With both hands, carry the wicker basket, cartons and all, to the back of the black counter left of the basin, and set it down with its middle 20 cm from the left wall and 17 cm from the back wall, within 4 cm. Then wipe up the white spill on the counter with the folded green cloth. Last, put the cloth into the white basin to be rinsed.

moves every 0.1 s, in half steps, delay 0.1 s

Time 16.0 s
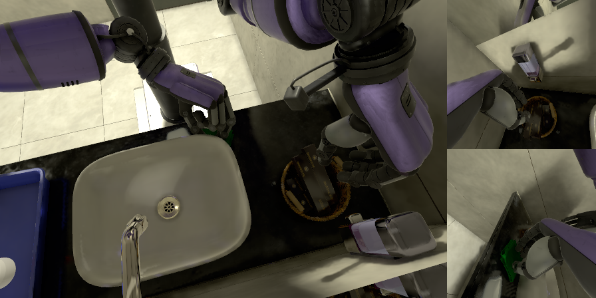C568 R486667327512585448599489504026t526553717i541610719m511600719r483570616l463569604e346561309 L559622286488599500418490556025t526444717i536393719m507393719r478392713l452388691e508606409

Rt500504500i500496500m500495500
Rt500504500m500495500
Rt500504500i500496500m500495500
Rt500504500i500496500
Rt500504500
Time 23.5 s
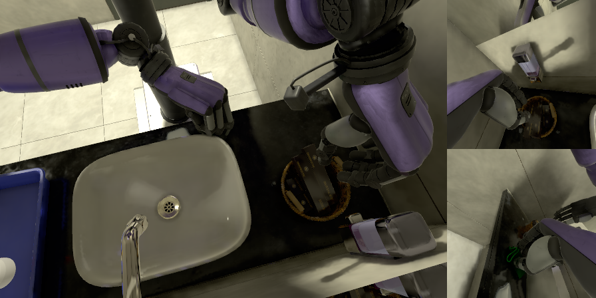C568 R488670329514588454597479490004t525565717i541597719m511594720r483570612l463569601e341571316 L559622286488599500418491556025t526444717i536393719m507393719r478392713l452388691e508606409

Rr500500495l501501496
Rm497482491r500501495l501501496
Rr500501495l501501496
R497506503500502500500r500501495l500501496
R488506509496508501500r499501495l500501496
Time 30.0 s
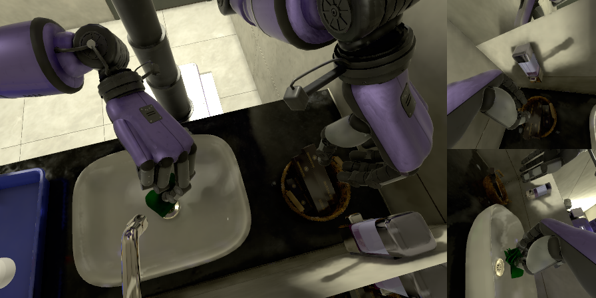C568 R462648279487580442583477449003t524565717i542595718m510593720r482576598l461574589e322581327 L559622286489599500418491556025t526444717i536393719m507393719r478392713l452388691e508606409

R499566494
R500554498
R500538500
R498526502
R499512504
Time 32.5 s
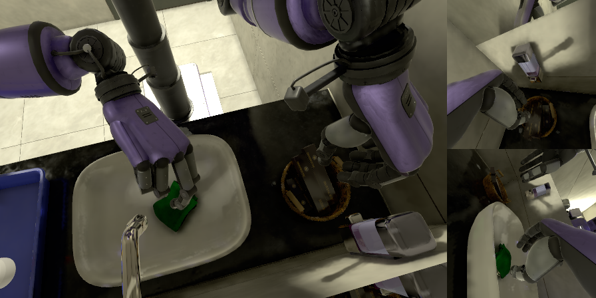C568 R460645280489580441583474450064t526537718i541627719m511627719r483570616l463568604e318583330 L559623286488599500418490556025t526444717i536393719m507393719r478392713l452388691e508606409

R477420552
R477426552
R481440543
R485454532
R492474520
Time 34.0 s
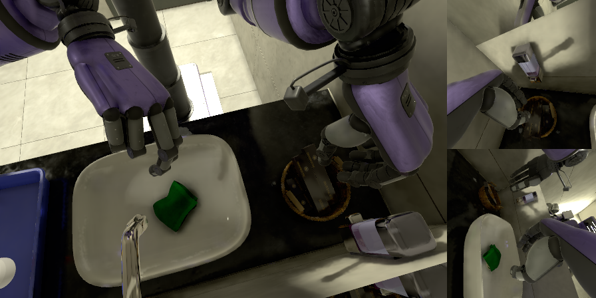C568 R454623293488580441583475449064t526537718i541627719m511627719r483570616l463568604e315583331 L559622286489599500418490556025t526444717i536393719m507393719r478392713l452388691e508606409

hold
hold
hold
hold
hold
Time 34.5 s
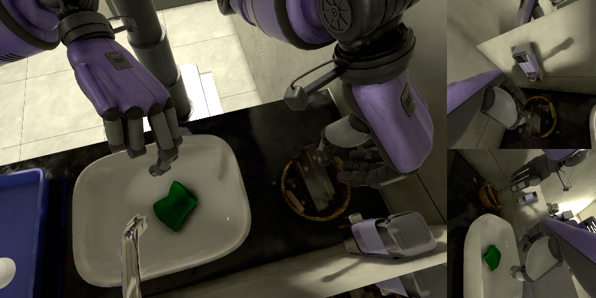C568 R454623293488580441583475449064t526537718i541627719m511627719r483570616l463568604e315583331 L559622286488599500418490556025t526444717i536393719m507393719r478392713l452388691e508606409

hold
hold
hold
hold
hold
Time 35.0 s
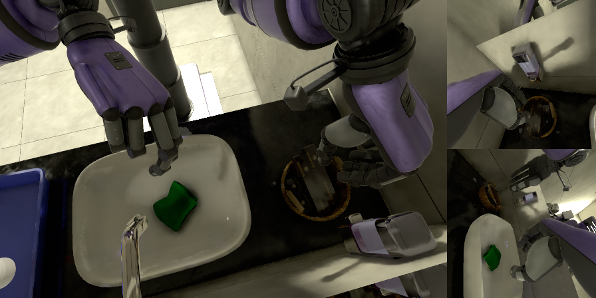C568 R454623293488580441583475449064t526537718i541627719m511627719r483570616l463568604e315583331 L559622286488599500418490556025t526444717i536393719m507393719r478392713l452388691e508606409

done
